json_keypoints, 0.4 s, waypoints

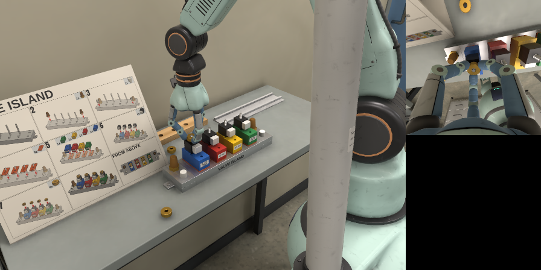R 360 122 115, 0 1 -100, -66 -75 -1, 20, tips 0 -17 146, 16 10 146, -16 9 146. Base. Camera -241 555 586, 66 -52 -54, -63 -78 -3
{"arm": {"points": [359.9, 121.1, 234.8, 373.4, 136.8, 114.9, 347.0, 107.0, 114.6], "thumb": [0.0, -16.6, 146.3], "index": [16.0, 9.8, 146.3], "middle": [-15.9, 9.3, 146.1]}, "base": [0.0, 0.0, 0.000]}

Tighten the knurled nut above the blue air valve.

{"arm": {"points": [359.7, 121.1, 234.8, 378.1, 133.3, 114.9, 342.3, 110.5, 114.6], "thumb": [0.0, -18.9, 146.4], "index": [18.3, 10.8, 146.5], "middle": [-18.0, 9.9, 146.2]}, "base": [-0.1, 0.1, 0.000]}
